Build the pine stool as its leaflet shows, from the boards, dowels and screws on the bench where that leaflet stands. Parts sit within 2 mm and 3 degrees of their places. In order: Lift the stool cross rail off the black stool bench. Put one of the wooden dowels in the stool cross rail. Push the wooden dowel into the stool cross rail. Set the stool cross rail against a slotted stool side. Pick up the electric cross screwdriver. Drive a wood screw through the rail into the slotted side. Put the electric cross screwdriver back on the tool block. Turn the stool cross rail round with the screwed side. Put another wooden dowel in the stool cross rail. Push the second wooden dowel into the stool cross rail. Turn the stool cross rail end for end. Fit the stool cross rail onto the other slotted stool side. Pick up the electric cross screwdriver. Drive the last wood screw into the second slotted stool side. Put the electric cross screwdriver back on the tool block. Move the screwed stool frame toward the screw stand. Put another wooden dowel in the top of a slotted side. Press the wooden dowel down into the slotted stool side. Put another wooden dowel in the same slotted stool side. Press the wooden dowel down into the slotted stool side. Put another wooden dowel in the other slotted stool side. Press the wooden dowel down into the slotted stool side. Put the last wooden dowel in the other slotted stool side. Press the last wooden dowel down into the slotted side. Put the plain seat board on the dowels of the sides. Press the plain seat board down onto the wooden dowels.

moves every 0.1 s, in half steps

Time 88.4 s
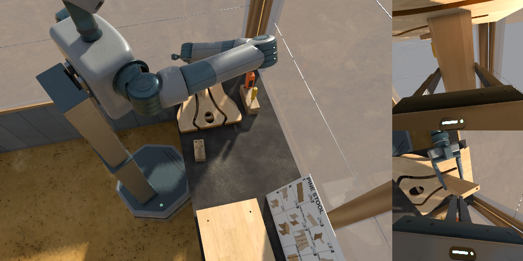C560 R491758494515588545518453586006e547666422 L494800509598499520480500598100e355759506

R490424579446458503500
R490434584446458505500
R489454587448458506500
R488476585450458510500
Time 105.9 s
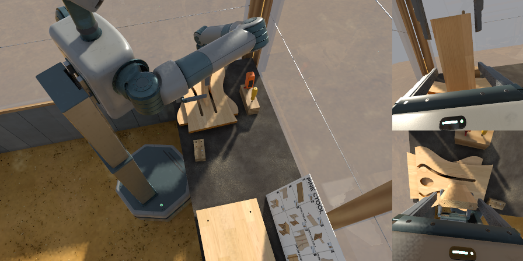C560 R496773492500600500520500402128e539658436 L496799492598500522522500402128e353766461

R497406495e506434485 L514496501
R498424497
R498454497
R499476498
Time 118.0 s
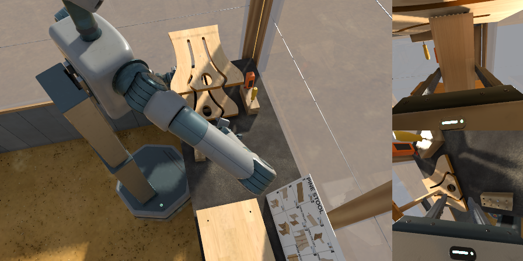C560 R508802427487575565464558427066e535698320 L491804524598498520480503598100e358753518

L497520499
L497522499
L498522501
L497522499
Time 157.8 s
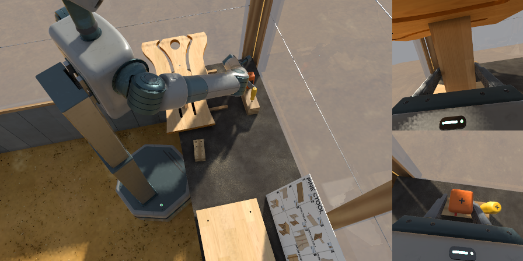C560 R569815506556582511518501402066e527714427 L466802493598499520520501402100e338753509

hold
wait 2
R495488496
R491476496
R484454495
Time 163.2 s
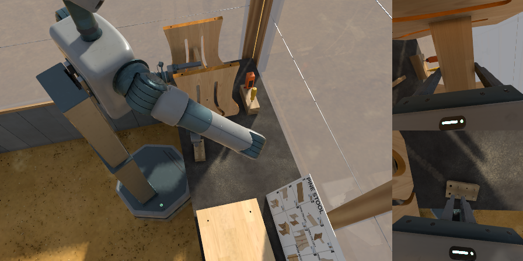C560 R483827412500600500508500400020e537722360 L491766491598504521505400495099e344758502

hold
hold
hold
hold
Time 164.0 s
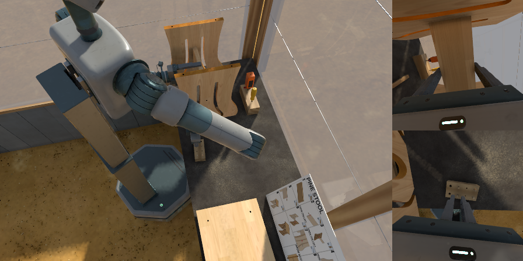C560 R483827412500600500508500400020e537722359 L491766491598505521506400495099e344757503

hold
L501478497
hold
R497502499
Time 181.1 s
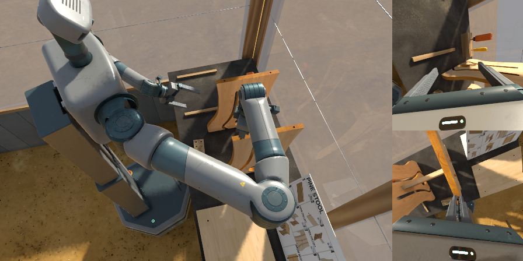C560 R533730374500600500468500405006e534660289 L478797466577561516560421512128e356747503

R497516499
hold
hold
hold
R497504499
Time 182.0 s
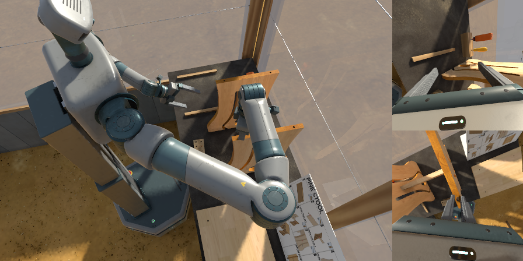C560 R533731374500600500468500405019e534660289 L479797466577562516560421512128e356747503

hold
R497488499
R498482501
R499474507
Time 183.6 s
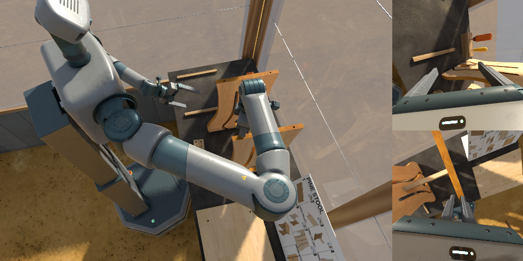C560 R534731377501600498468499405020e537660294 L478797466577561516560421512128e356747503

R497522499
R497512502
R497498506504502495500
R497486515506506490500
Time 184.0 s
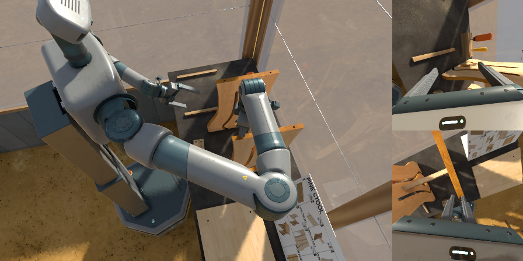C560 R534731377501600498468499405019e537660294 L478797466577562516560421512128e356747503

R504488535512512480500
R504500553517518472500
R508528571522522467500
R513558584528526464500e521542550
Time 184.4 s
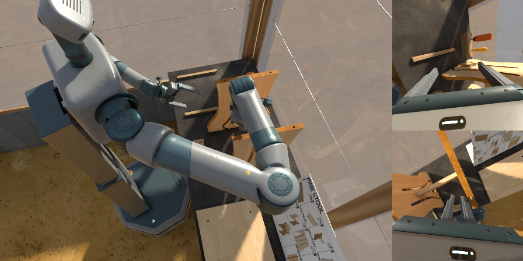C560 R536732386516598506459512410019e539660298 L478797466577562516560421512128e356747503

R521582589530526464500e521562557
R521598589534526467500e516576557
R512608583538524469500
R497614573539522471500
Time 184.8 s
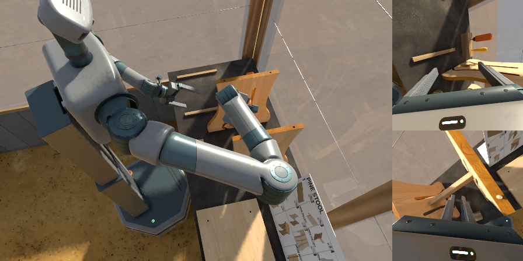C560 R539748400535592519451536421019e542671307 L479797467577562516560421512128e356747503

R475616562541520475500
R458614551541520479500e477632529
R445600538536518487500
R441586526531516494500e458622507
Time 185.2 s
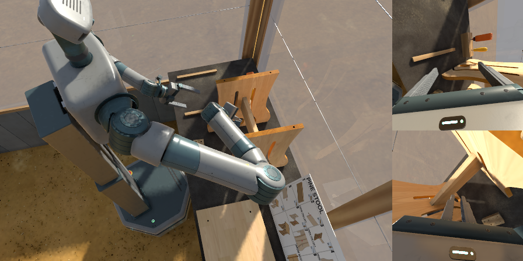C560 R534766408547582532448556436019e539691312 L478797466577562516560421512128e356747503

R438574521527516499500e441634490
R430570514525516504500e420646472
R423566509526516509500e403646463
R415564504524520514500e389644457
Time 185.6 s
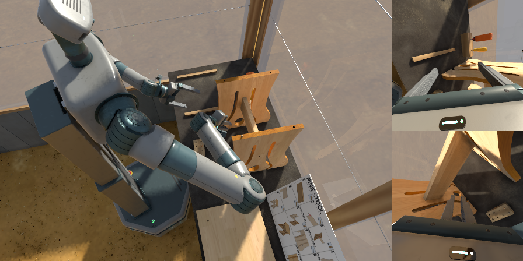C560 R523777411548578539441562449019e528713309 L478797466577562516560421512128e356747503

R407564502523522521500e374638456
R402566501518526529500e367630465
R401570499511528535500e369618480
R407578498501532543500e382604502
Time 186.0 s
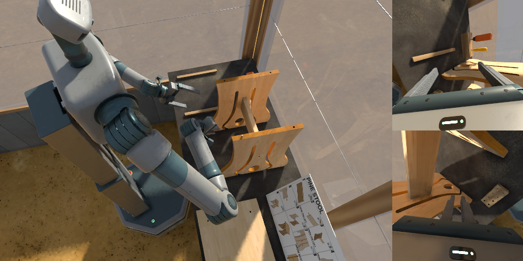C560 R507788411540582540425555464019e508735304 L478797466577562516560421512128e356747503

R418590501488532548500e399590529
R429600504478534551500e409584554
R439610507471534551500e400586575
R448616509466534549500e385590590
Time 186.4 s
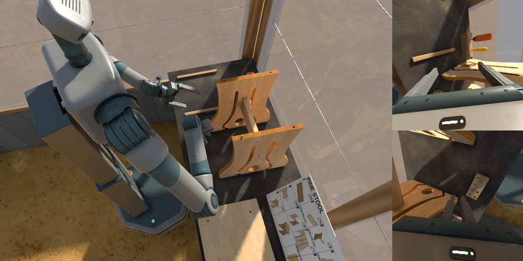C560 R497805412522595524407528476019e492749310 L478797467577562516560421512128e356747503

R456616507463534544500e373586601
R461610504466530538500e379572603
R469594499470524528500e397552590
R478572498479518519500e420536570
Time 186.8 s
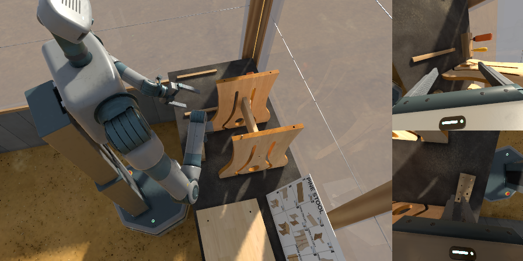C560 R491822413503600504401504488019e473762326 L478797467577562516560421512128e356747503

R489546497487510510500e443522546
R495526498e462512526
R499512498
hold
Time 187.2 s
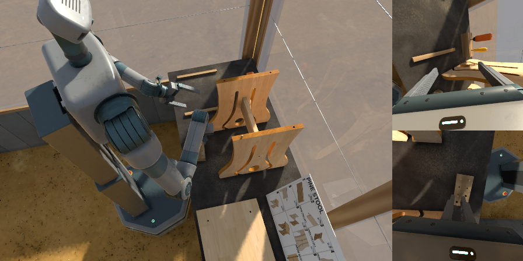C560 R490827413500600500400500491019e466764332 L478797467577561516560421512128e356747503

hold
L499498498
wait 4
R501498497
hold
hold
hold
R499504498
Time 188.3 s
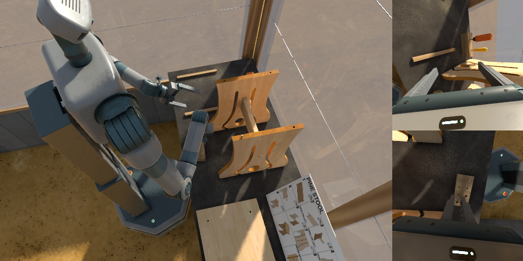C560 R490827413501600500400501491019e465764332 L478797467577561516560421512128e356747503

R497512499e482506508
R497524499501502502500e467510511
R495534498e466508512
R496538498
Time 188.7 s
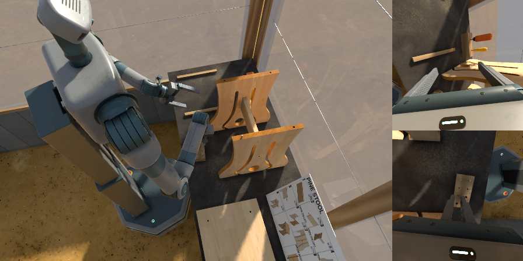C560 R490831413500600500400500492019e462765333 L478797467577561516560421512128e356747503

R497538499
R499530498
R499520498e484504509
R499510498e485504506
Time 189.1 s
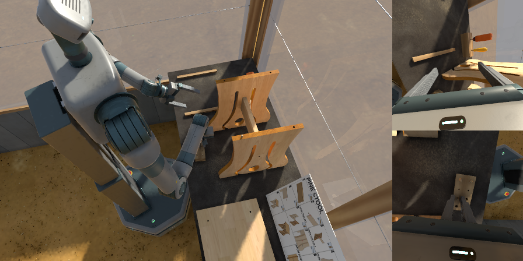C560 R490836413500600500400500492019e459766334 L478797467577562516560421512128e356747503

hold
hold
hold
R499500498500500500481
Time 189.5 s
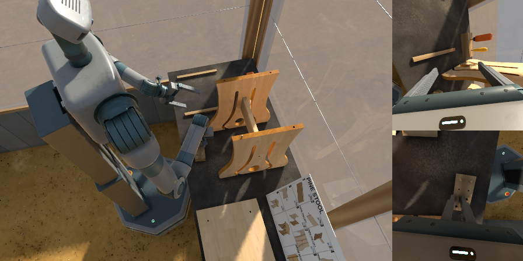C560 R490836413500600500400500492019e458766334 L478797467577561516560421512128e356747503

hold
R499498498
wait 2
R499492498
R501484497
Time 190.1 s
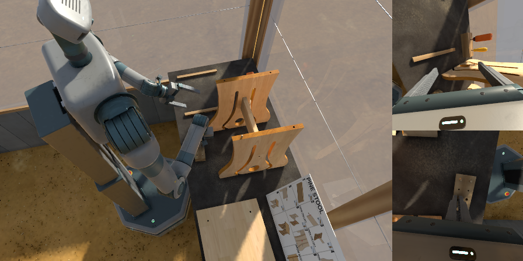C560 R490836413500600500400500492006e458766334 L478797467577561516560421512128e356747503

R502468499502500499500
R506452499504500495500
R514430497511500491500
R523412496517498486500e506496462
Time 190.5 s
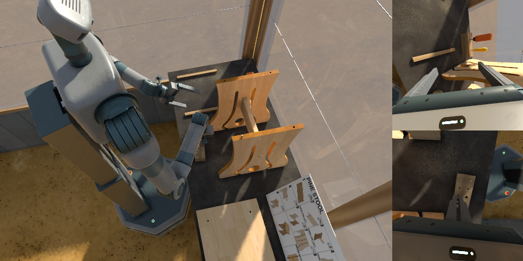C560 R491830413502600503400502492006e458766333 L478797467577561516560421512128e356747503

R538394494525498479500e504494447
R552384494530498472500e484496447
R564380491532498468500e480494445
R569378488532498463500e487490441
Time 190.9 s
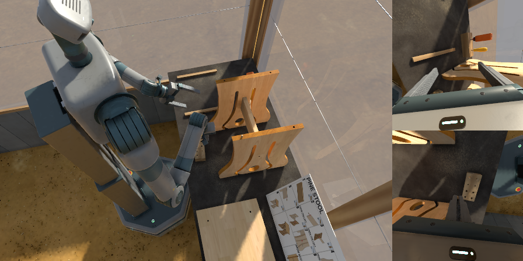C560 R498812412515597517402516492006e456765324 L478797467577561516560421512128e356747503

R579378485530498460500e503486436
R583380485529498458500e514482435
R590384484525498458500e522482442
R594390484521500460500e530482451
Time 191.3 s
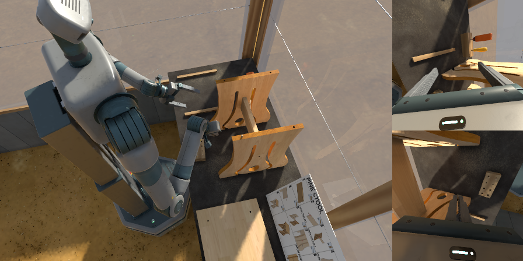C560 R509796411532589531407535495006e458763314 L478797467577561516560421512128e356747503

R599396481514500464500e546482467
R602402481508502470500e559482483
R605406482501502477500e578480500
R606406479496502481500e589478512
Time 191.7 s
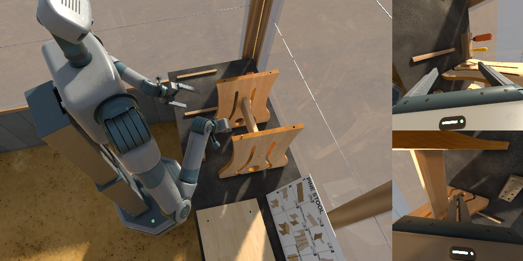C560 R527777407550578537416554499006e466760310 L478797467577561516560421512128e356747503

R604406476490502487500e600474519
R601404471488502491500e607468522
R593400466486502496500e612460527
R586398461484502500500e617452528
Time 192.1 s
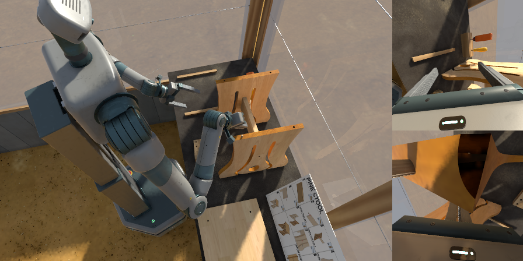C560 R544762403554577533419559496006e483755313 L478797467577562516560421512128e356747503

R579398457482502508500e632436526
R576400455478500515500e640422531
R577404454475500525500e644406536
R578408456475498533500e660366511
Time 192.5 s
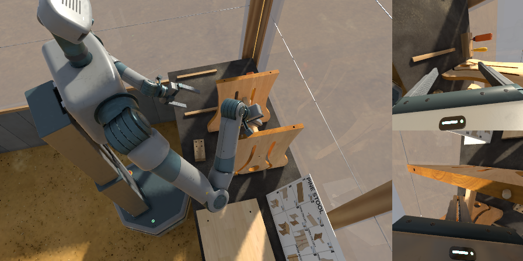C560 R555749397551582525416554491006e504744318 L478797466577561516560421512128e356747503

R580412459473498538500e662330486
R584414457475500542500e653308473
R586416456477500545500e626310479
R586418456480500546500e601322491
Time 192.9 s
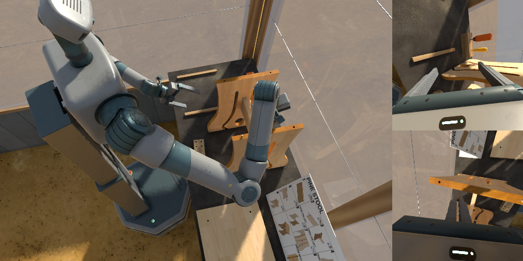C560 R571734390529595510406530483006e529716316 L478797467577562516560421512128e356747503

R583426460483498544500e578340504
R576436464488498539500e561362514
R561454470490498531500e542396518
R546470479494500522500e528426517
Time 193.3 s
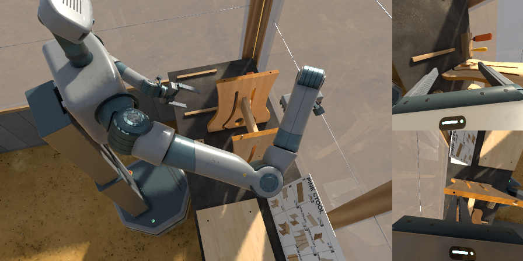C560 R582724385508600502402508481006e540692317 L478797466577562516560421512128e356747503

R527488487495500512500e516456512
R512498493e508472502
R502502496e503488501
hold
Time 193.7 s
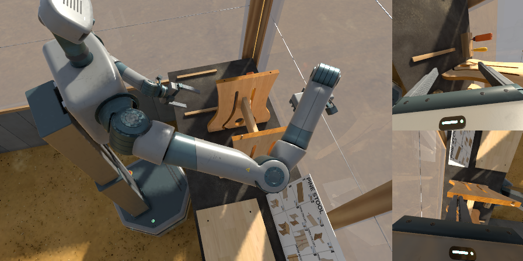C560 R587723383500600500402500480006e542686318 L478797466577562516560421512128e356747503

hold
hold
hold
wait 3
R494496501
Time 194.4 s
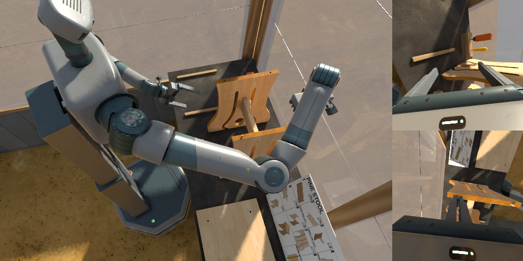C560 R587723383500600500402500480006e542686318 L478797466577562516560421512128e356747503

hold
hold
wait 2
R497502502
R498508504e502494499
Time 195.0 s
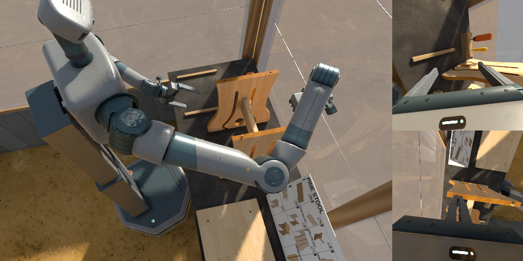C560 R587723383500600500402500480006e542686318 L478797466577562516560421512128e356747503

R497518506e501494497
R497524506e500496496
R496530505e499498494
R498530504e499498494
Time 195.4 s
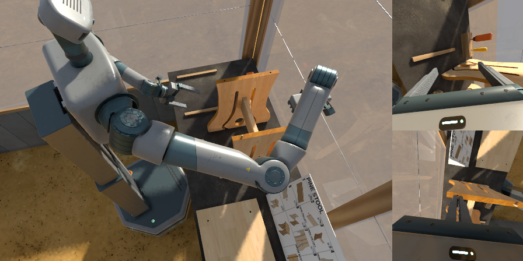C560 R587726384500600500402500481006e542686317 L478797466577562516560421512128e356747503

R497528502e499498494
R498526501503500501500e501494493
R497520499e501492493
R497516499e502490495
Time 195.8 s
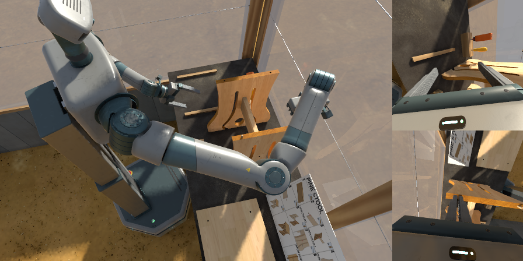C560 R587730384500600500402500480006e542684315 L478797466577561516560421512128e356747503

hold
hold
hold
hold
R497504502
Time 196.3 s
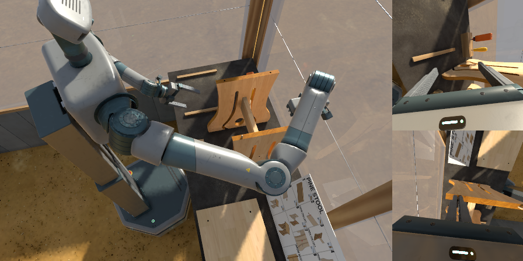C560 R587731384500600501402500481006e542683314 L478797466577561516560421512128e356747503

R497500502498500501513
R497498502
hold
hold
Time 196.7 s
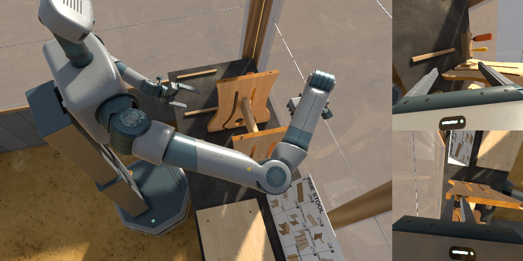C560 R587731384499600500402499480019e542683315 L479797467577562516560421512128e356747503

hold
R495488498
R497480499e503480498
R505474502e506472503
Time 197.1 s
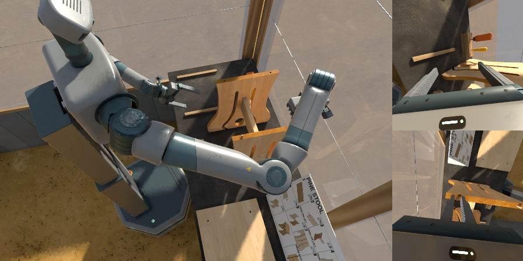C560 R587729384500600500402500480019e542682315 L478797466577562516560421512128e356747503

R514472504e508470509
R516484505e506482515
R516500505e504494516
R511516503e501504511
